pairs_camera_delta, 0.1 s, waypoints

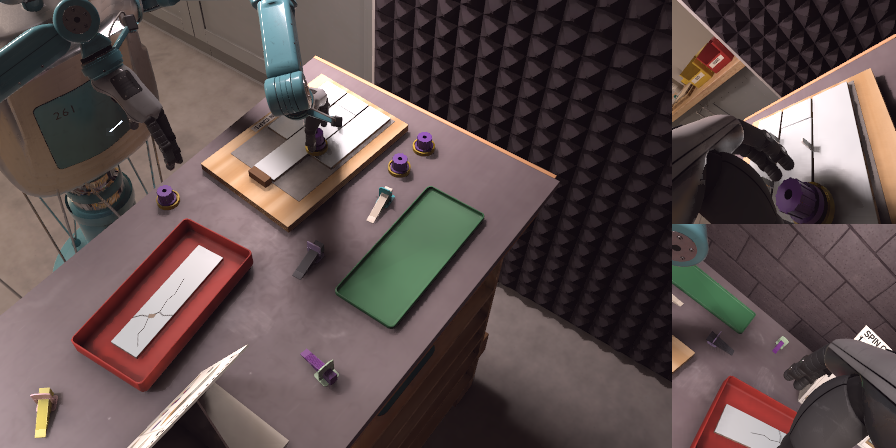R -302 -138 1239, 3 62 79, 69 55 -46, 96, tips 15 -12 123, 21 106 124, 4 106 125. L -40 -182 1488, 3 61 79, -20 78 -60, 56, tips 15 -11 124, 24 -82 125, 6 -82 125. Base. Camera 1130, -3 -62 -79

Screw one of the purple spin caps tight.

R: position x=+0 y=+0 z=+0 | L: position x=+0 y=+0 z=+0 grip=-22 thumb thumb_x=+0 thumb_y=-13 thumb_z=+0 index index_x=+0 index_y=+12 index_z=+0 middle middle_x=+0 middle_y=+13 middle_z=+0 | base forward=+0 left=+0 turn_left=+0.0
